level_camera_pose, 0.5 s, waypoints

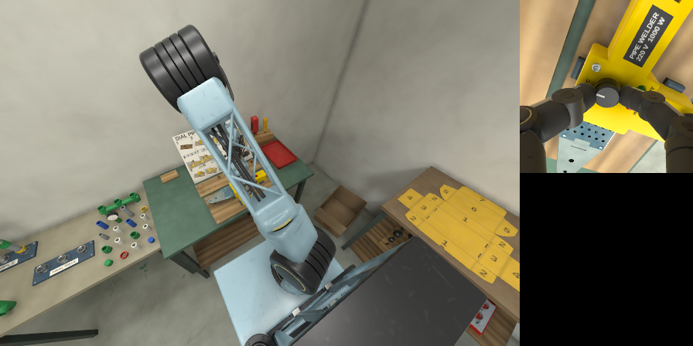R -120 803 607, 0 100 -1, 82 -1 -57, 19, tips 0 -21 173, 30 98 176, 0 21 176, -30 94 176. Base. Camera 876, 0 77 64, 100 0 0
R470701402500600499582499443019t500500500i500500500m500500500r500500500 B500500500

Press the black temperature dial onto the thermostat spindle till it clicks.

R470699402501600499582499443003t500528487m500454475
